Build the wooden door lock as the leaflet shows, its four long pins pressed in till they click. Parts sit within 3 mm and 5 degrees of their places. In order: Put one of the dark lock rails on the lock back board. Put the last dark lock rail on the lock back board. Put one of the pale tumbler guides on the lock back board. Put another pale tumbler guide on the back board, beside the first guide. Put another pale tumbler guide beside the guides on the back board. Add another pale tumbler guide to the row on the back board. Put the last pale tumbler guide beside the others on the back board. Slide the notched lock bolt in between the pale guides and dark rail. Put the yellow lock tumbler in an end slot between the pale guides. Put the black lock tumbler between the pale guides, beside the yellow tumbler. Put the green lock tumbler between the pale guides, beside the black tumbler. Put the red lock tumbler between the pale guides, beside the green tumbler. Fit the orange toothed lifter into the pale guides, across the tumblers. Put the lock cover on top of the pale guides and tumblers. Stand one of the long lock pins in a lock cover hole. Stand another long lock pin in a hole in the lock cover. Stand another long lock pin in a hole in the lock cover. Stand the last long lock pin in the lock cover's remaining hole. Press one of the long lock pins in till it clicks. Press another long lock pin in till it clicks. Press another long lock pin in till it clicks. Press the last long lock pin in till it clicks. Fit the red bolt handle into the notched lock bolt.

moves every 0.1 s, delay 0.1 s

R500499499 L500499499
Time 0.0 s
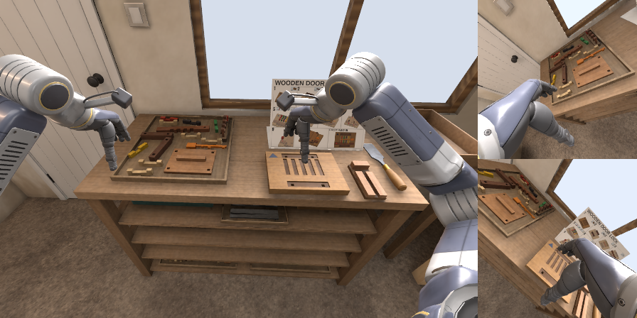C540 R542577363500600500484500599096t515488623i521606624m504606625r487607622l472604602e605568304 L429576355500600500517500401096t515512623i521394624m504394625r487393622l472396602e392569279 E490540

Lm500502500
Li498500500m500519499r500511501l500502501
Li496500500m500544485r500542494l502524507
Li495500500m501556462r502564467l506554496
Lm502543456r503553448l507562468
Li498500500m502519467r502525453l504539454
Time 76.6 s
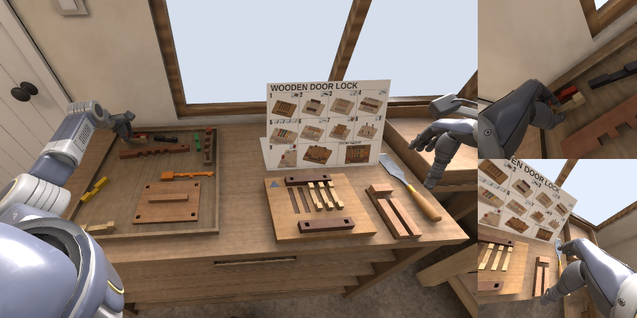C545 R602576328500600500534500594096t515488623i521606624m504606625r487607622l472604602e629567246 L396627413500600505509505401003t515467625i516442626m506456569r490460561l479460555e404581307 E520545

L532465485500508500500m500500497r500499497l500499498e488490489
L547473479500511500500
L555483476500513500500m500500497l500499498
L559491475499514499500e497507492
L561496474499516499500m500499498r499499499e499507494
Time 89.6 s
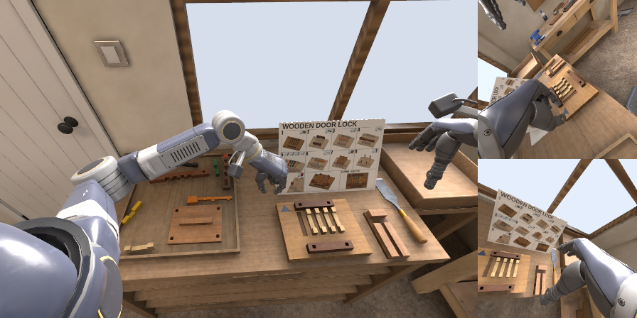C545 R602576328500600500534500594096t515488623i521606624m504606625r487607622l472604602e628566246 L525618341502600499401503513009t515470625i516436626m506456574r490460566l479461560e428586322 E520545

L489499497
hold
hold
hold
Le498489504
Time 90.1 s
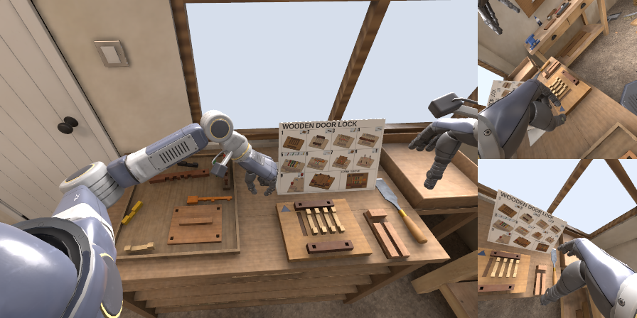C545 R602576328500600500534500594096t515488623i521606624m504606625r487607622l472604602e628566246 L520618340502600499402503518009t515470625i516436626m506456574r490460566l479461560e425587320 E520545

Le493475507
L499499500500501500500e491465509
Le492463508
L499500499e495462507
L499500499e497460506
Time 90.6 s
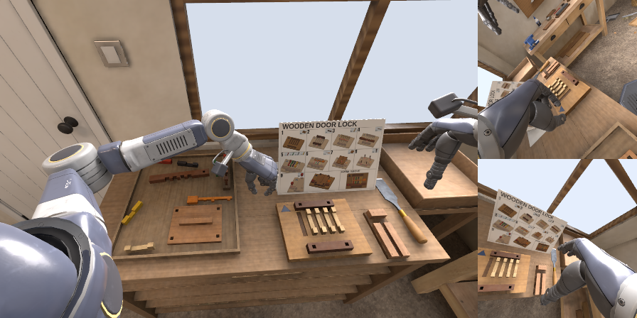C545 R602576328500600500534500594096t515488623i521606624m504606625r487607622l472604602e628566246 L520618340502600498402502519009t515470625i516436626m506456574r490460566l479461560e421574323 E520545

Le500462505
Le502464504
Le505471503
L499499499500499500500
hold
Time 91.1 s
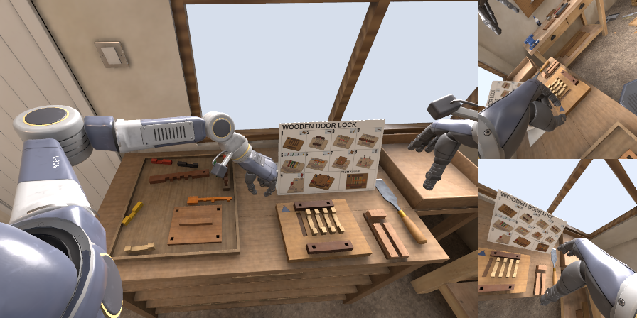C545 R602576328500600500534500594096t515488623i521606624m504606625r487607622l472604602e628567246 L520618340502600499402502519009t515470625i516436626m506456574r490460566l479461560e421554326 E520545

hold
hold
L491500497500502500500
L481500495500504500500
L468500493500507500500e476506485
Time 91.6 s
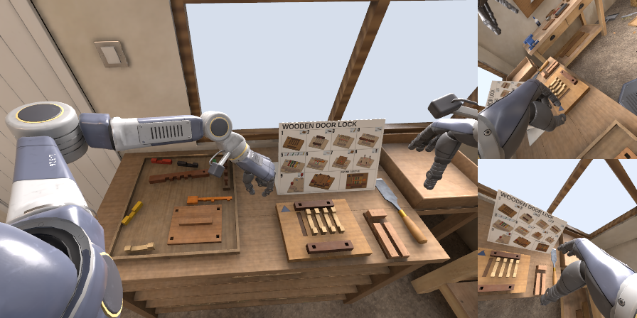C545 R602576328500600500534500594096t515488623i521606624m504606625r487607622l472604602e628566246 L517618340502600498402502520009t515470625i516436626m506456574r490460566l479461560e420553325 E520545

L456500491500510500500e471507480
L448501489500514500500e470508476
L445503489500517500500e470510473
L442504489500519500500e474509473
L440505488499522500500e479508475
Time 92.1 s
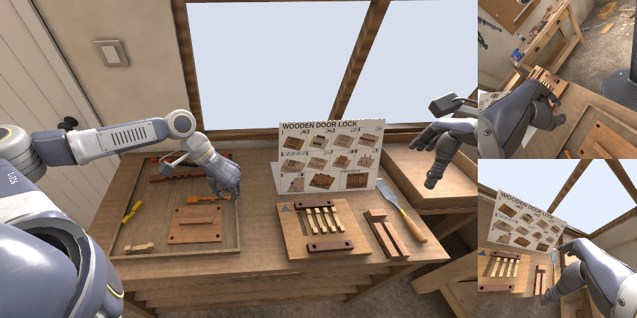C545 R602575328500600500534500594096t515488623i521606624m504606625r487607622l472604602e628566246 L492618335502600499410503543009t515470625i516436626m506456574r490460566l479461560e405557313 E520545

L440508487499524500500e483504478
L440512488500525500500e487504481
L441516488500525501500e489504483
L442519489499525501500e492504487
L444525489499525501500e495506491
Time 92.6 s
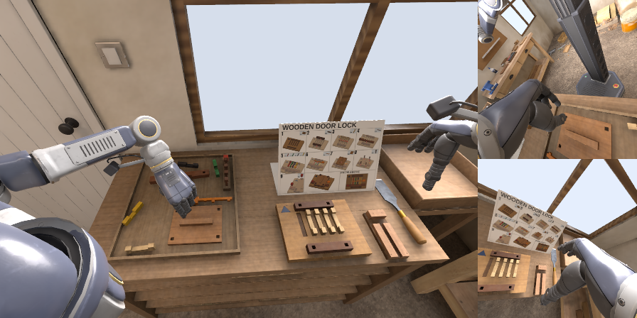C545 R602577328500600500534500594096t515488623i521606624m504606625r487607622l472604602e628567246 L459626329502600498437503578009t515470625i515436626m506456574r490460566l479461560e394561300 E520545

L447531490500524501500e496506492
L453539491500522501500e499510496
L460545492499520501500e502513501
L471546494500517501500e505516505
L482544496500513501500e507518507
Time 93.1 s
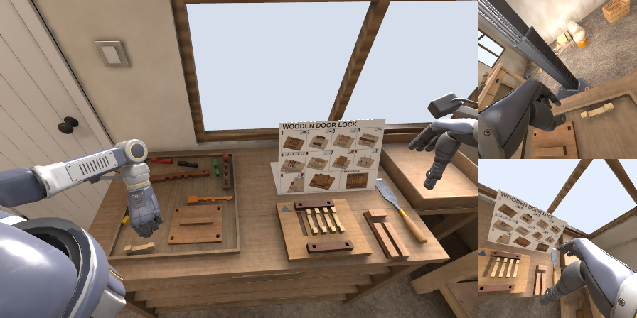C545 R602576328500600500534500594096t515488623i521606624m504606625r487607622l472604602e628566247 L434646324501600496474505596009t515470625i516436626m506456574r490460566l479461560e392566295 E520545

L491537498500509501500e508518508
L496529499500506500500e508515508
L499518499501503500500
L500509499
L500504499
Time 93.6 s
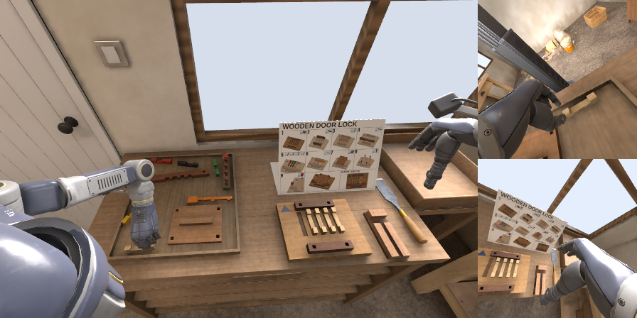C545 R602576328500600500534500594096t515488623i521606624m504606625r487607622l472604602e628566246 L430662324501600496486505599009t515470625i515436626m506456574r490460566l479461560e396574298 E520545

L500502499
hold
hold
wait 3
L501500498
hold
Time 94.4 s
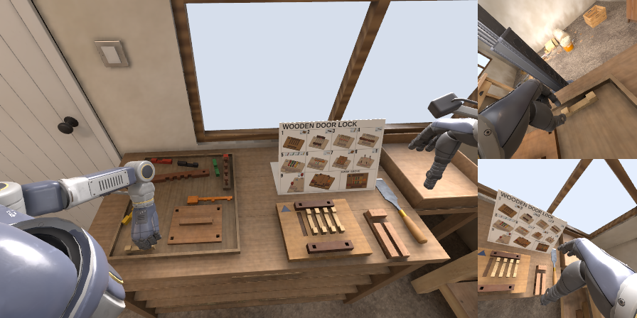C545 R602576328500600500534500594096t515488623i521606624m504606625r487607622l472604602e628566247 L430663324501600496486504599009t515470625i515436626m506456574r490460566l479461560e396575298 E520545

hold
L500499499
hold
L499500499t500502500i500498500
L498505498
L496510498499500500500
L497512498
L499510499
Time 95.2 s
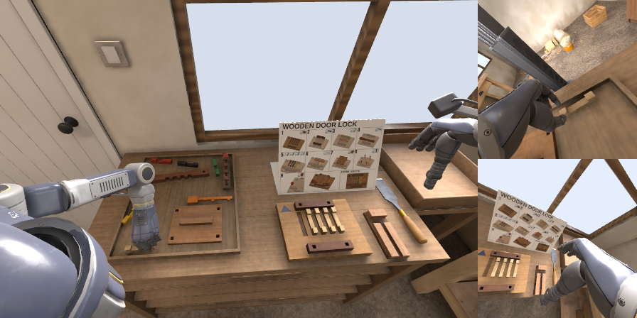C545 R602576328500600500534500594096t515488623i521606624m504606625r487607622l472604602e628566247 L430665323501600495486505599011t515472625i516435626m506456574r490460566l479461560e396576298 E520545

L500506499
hold
hold
hold
L500500499t500493500i500507500
hold
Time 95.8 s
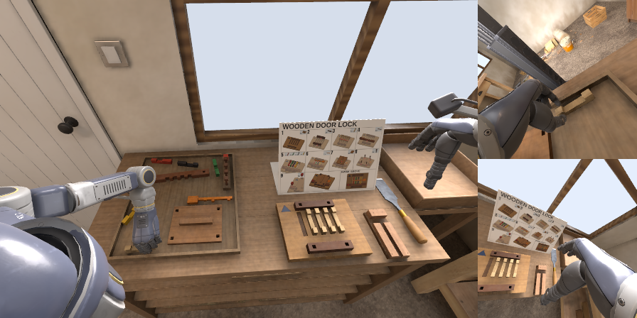C545 R602576328500600500534500594096t515488623i521606624m504606625r487607622l472604602e628566247 L429668323501600495486505599011t515472625i516435626m506456574r490460566l479461560e397578298 E520545

Li500507500
L500500499t500496500i501506500
Lt500495498i501507498m500500499l500500499
Lt501490497i502511496m500500497r500500497l500500497
L500498499l501500497
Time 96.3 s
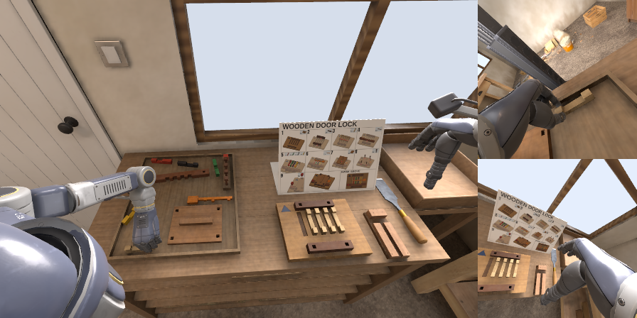C545 R602576328500600500534500594096t515488623i521606624m504606625r487607622l472604602e628566247 L429668323501600495486505599003t515467625i516441627m506456574r490460566l479461560e397578298 E520545

L500490499t501488497i502511497m500500497r500500497
L501480500m500500497r500500497l501499497e496487500
L509471501500497500500m500500497e496485501
L520467503500494501500e498486503
L538473507500490501500i501512496m500500497r500500497l500500498e506495512
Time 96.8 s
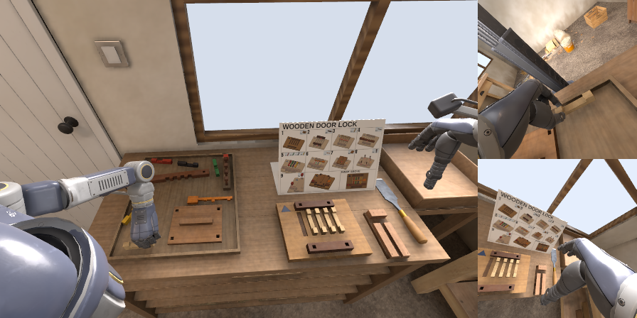C545 R602576328500600500534500594096t515488623i521606624m504606625r487607622l472604602e628566246 L431661324501600495484505599002t515466625i516441627m506456569r490460561l479460555e396574298 E520545

L553483510500486501500e513505518
L561492512500483500500e518511521
L564497513500480500500i502511496m500500497r500499498l500499498e521513522
L564499513500478501500e522514521
L565500512500477500500e523514520
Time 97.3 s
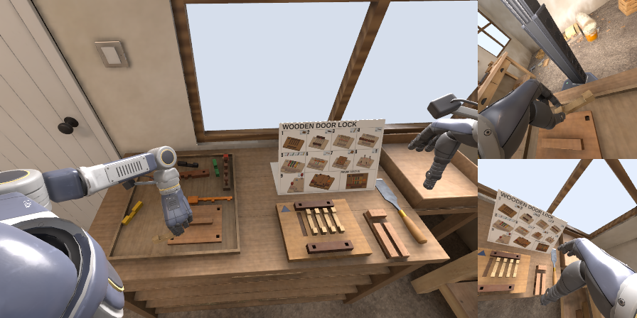C545 R602576328500600500534500594096t515488623i521606624m504606625r487607622l472604602e628567246 L459653330500600495458505591003t515467625i516442626m507456566r490460558l479460553e402576307 E520545

L565500512500476500500m500499498r499499499l500499499e524514518
L564500513500475500500e525512517
L564500514500474500500e526509517
L564500514500474500500r500499499e527508517
L564500513500474500500e530506518
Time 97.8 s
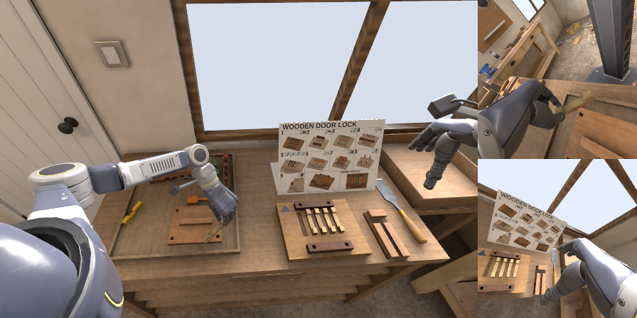C545 R602576328500600500534500594096t515488623i521606624m504606625r487607622l472604602e628567246 L494653337501600494422505563003t515467625i516442626m507455563r490459557l478459551e416582317 E520545

L564501513500475500500e533504518
L564500514500476500500e538501519
L564500514500477500500e542497519
L564500514501478500500
L563501514501480500500
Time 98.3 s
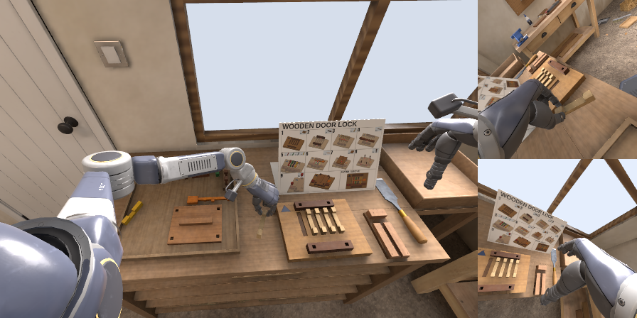C545 R602576328500600500534500594096t515488623i521606624m504606625r487607622l472604602e628566246 L529652344503600492403504522003t515466625i516442626m507455563r490458556l478459551e435582327 E520545

L560503513501484499500e552497510
L553507512501487499500e551499505
L535513509501490500500
L518518505501494500500
L506516502
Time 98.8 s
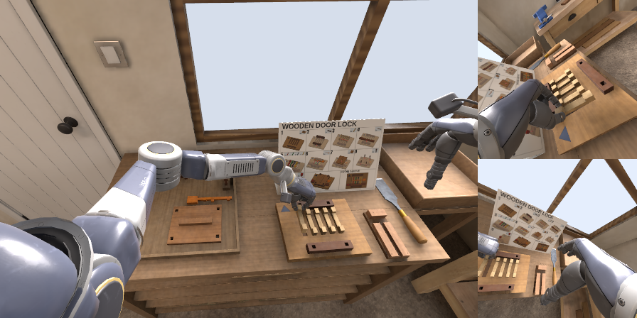C545 R602576328500600500534500594096t515488623i521606624m504606625r487607622l472604602e628566246 L559656350504600492400504494003t515466625i516442626m507455563r490458556l478459551e460582331 E520545

L500509501
L498504501
L498502499
L499501499
hold
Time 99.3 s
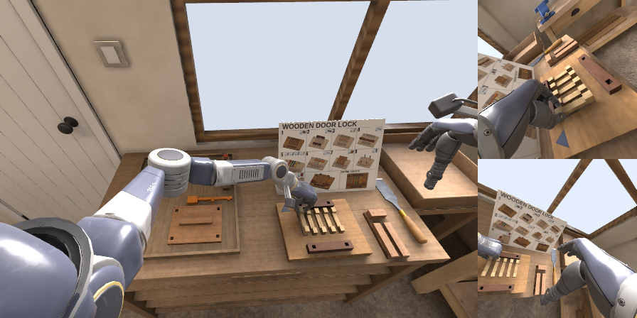C545 R602576328500600500534500594096t515488623i521606624m504606625r487607622l472604602e628566246 L561661351505600493400504492003t515466625i516442626m507455563r490458556l478459551e463585330 E520545

hold
hold
R498499499
L498499499
L497499499
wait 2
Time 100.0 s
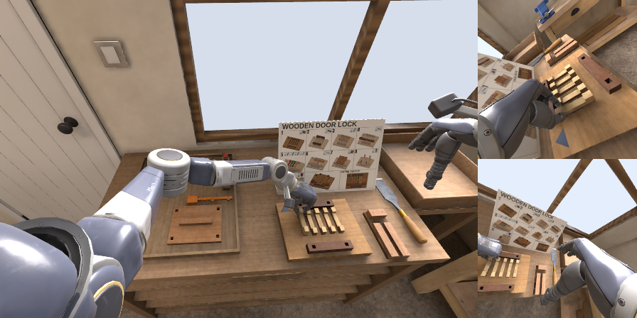C545 R602576328500600500534500594096t515488623i521606624m504606625r487607622l472604602e628566246 L560661351505600494400504492003t515467625i516442626m507455563r490458556l478459551e463585330 E520545

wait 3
Lt502489497r500499500
hold
hold
L500502500501498501500
L500505500502497502500
L500505499
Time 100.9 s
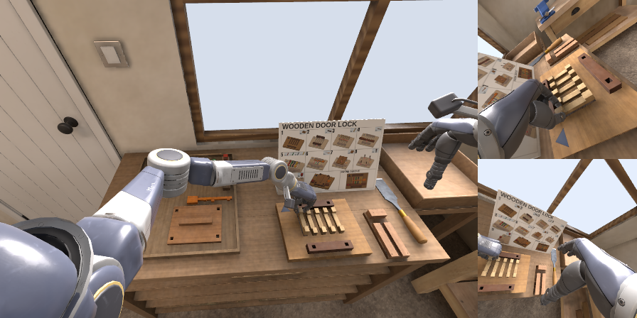C545 R602576328500600500534500594096t515488623i521606624m504606625r487607622l472604602e628566246 L561662351504600494400503491003t516467625i516442626m507455563r490457556l478459551e463585330 E520545

L499504499501499500500
L499503499
hold
hold
hold
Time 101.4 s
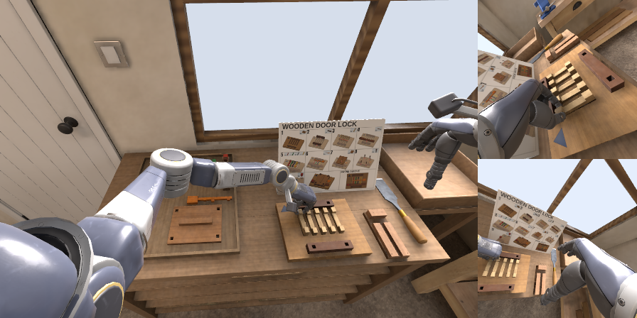C545 R602576328500600500534500594096t515488623i521606624m504606625r487607622l472604602e628566246 L561664351503600496401503489003t516467625i516442626m507455563r490457556l478459551e464585330 E520545

hold
hold
Lt501494499i501505499
L499500499t501500500i500501500
Lt500501500i500499500
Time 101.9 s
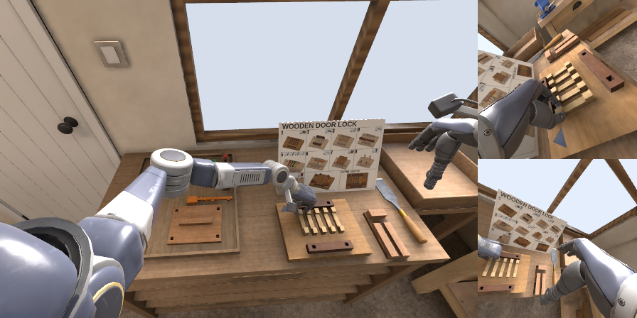C545 R602576328500600500534500594096t515488623i521606624m504606625r487607622l472604602e628566246 L561664351503600496401502489004t515467625i516442626m507455563r490457556l478459551e464585329 E520545

Lt500503500i499498500
Lt500504499i499496499
Lt500504499i499495499m500500502r500501502l500501501
Lt500501499i500496499m500499504r500502504l501503503
Li500498500m500501504r500501503l500502505
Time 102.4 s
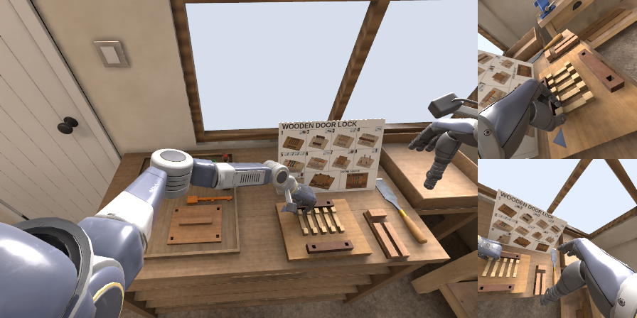C545 R602576328500600500534500594096t515488623i521606624m504606625r487607622l472604602e628566246 L561664351503600496401503489010t515471625i515438626m507455563r490457557l478459551e464585329 E520545

Lm500502507r500501506l500501503
Lt500499500m500501506l500500502
Lr500501505l500499503
Lm500500502r500500502
Lm499500502r500500502l500499503
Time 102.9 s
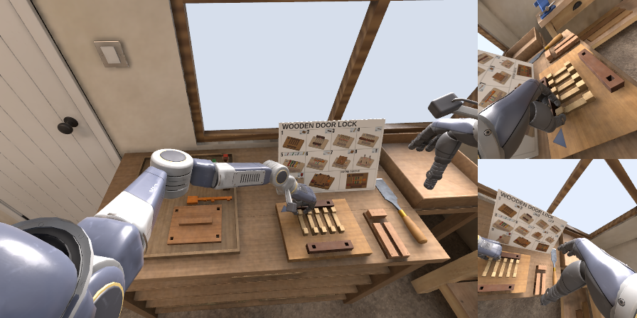C545 R602576328500600500534500594096t515488623i521606624m504606625r487607622l472604602e628566246 L561664351503600496401503489010t515471624i515436626m507456572r490459564l478461556e464585329 E520545

L498497499
L498494499m500500502l501500501
L498488500500499500500i500501500m500500501e499490504
L494482501500497500500l501501500
L482475506500494500500
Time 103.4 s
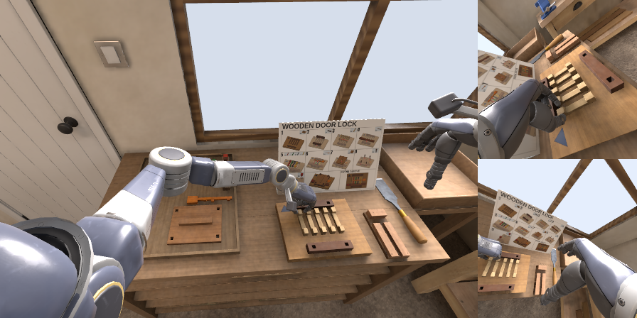C545 R602576328500600500534500594096t515488623i521606624m504606625r487607622l472604602e628566246 L560662351503600496401502488009t515471624i515436626m506456574r490459566l479460559e464583330 E520545

L467475512500491500500l500501501
L452482518500487500500e459478504
L443491521500483500500e456478500
L440496523501480500500e457480496
L440499523501478500500e460481493
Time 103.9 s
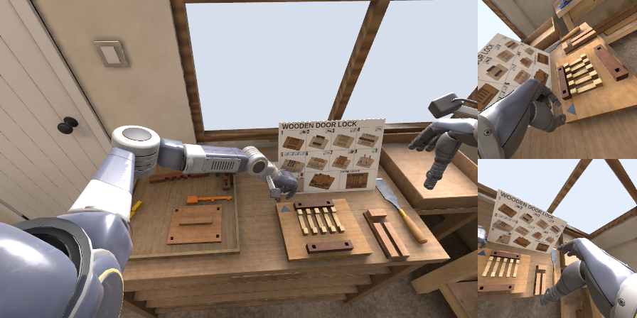C545 R602576328500600500534500594096t515488623i521606624m504606625r487607622l472604602e628566246 L541652359504600497405503468009t515471624i515437626m506456574r490459566l479461560e445571333 E520545

L440500522500477501500e464483491
L440499522500476501500e465489488
L440499522500474501500e463500483
L440500522500473501500e466508481
L440500523501473500500e468509479
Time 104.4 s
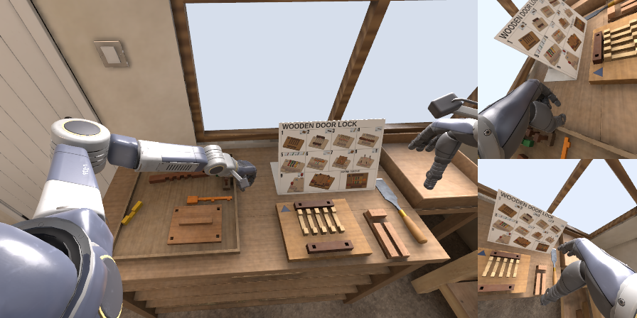C545 R602576328500600500534500594096t515488623i521606624m504606625r487607622l472604602e628566246 L508652372504600500428502430009t515471624i515437626m506456574r490459566l479461560e423564327 E520545

L440499523501474500500
L441499523500474501500
L441499523500475501500e483508484
L440500523501476501500e487502488
L440499523501477502500
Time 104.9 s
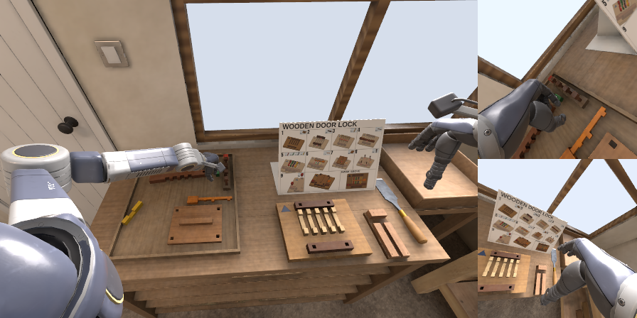C545 R602576328500600500534500594096t515488623i521606624m504606625r487607622l472604602e628566246 L476652386503600502470503405009t515471624i515437626m506456574r490459566l479461560e409569315 E520545

L441500523500479502500
L443503523500481501500e497503496
L448510520500484500500e500506498
L457516516500488500500e504510501
L474521509501492501500e507514503
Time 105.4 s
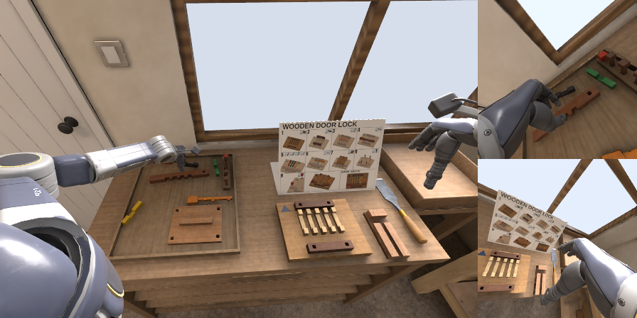C545 R602576328500600500534500594096t515488623i521606624m504606625r487607622l472604602e628566246 L444654399500600502508502400009t515471624i515437626m506456574r490459566l479461560e405571311 E520545

L488520504501495501500
L497514501
L500507499
L501503498
L500501499
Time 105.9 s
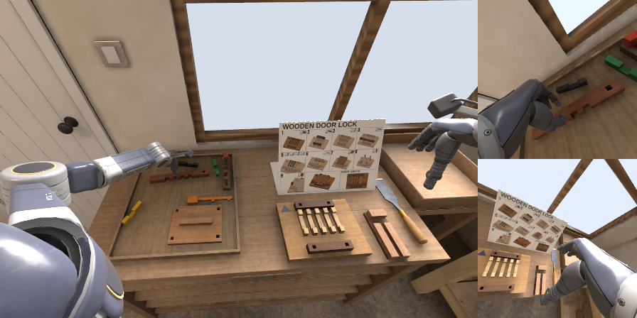C545 R602576328500600500534500594096t515488623i521606624m504606625r487607622l472604602e628566246 L437663402500600503516503401009t515471624i515437626m506456574r490459566l479461560e407577312 E520545

hold
L501500499
hold
hold
hold
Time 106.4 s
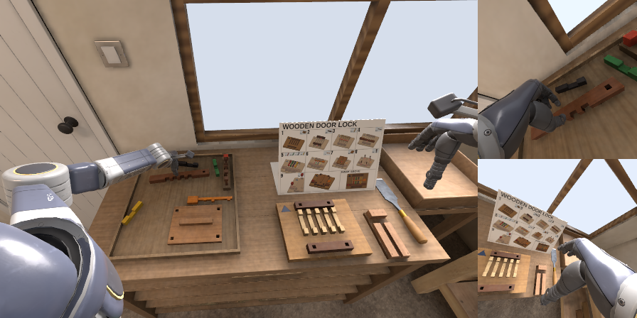C545 R602576328500600500534500594096t515488623i521606624m504606625r487607622l472604602e628566246 L437664402500600503516503401009t515471624i515437626m506456574r490459566l479461560e408577312 E520545

hold
hold
L501499498
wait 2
L500501498t500501500i500498500
L500504498t500510500i500490500
L500505498
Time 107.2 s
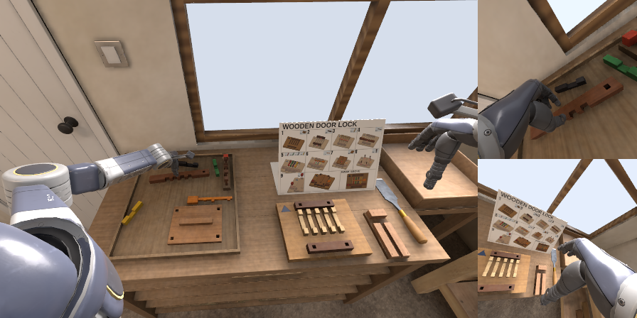C545 R602576328500600500534500594096t515488623i521606624m504606625r487607622l472604602e628566246 L437664401500600503516503401010t515471624i516436626m506456574r490459566l479461560e408577312 E520545

L501505498
L501507498
L500509499
L500509499
L500507499
